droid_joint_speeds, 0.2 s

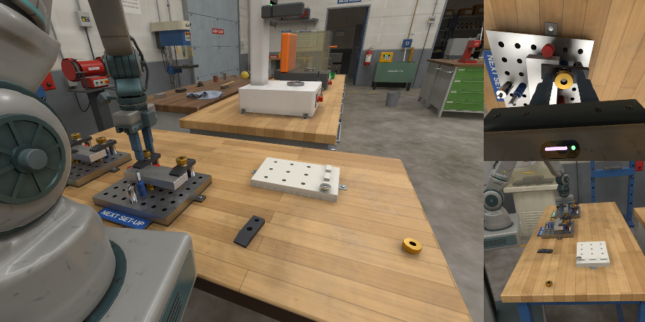R joints -1 28 16 121 -15 32 -57, 473 109 92, 1 0 -100, 100 -8 1, 38. Torso joints 543. Base. Camera -71 -238 342, 89 13 -44, 13 -99 -3

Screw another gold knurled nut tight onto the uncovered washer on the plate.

[0.42, 0.07, 0.51, 0.02, -0.47, 0.07, -1.59, 0.65, 0.000, 0.000, 0.000, 0.00]
